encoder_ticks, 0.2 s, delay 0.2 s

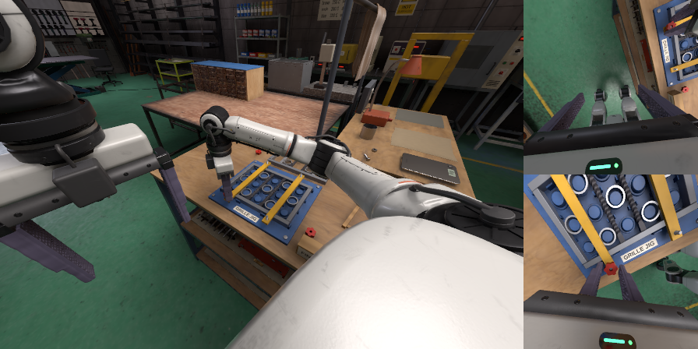R joints 66 40 -57 84 -110 105 152, 527 -267 911, 0 0 -100, -90 43 0, 38. L joints 114 10 -87 94 114 -95 86, 371 -22 1093, 0 0 -100, 0 -100 0, 128. Torso joints 364. Base. Head -43 39. Camera 132 -59 1344, 57 -53 -63, -68 -73 0
2803,2501,1403,3009,795,3242,3779,38,3345,2158,1061,3114,3347,962,3025,128,364,0,0,2048,1557,2494

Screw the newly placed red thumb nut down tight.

2837,2515,1348,3009,830,3215,3178,38,3345,2158,1061,3114,3347,962,3025,128,364,0,0,2048,1557,2494
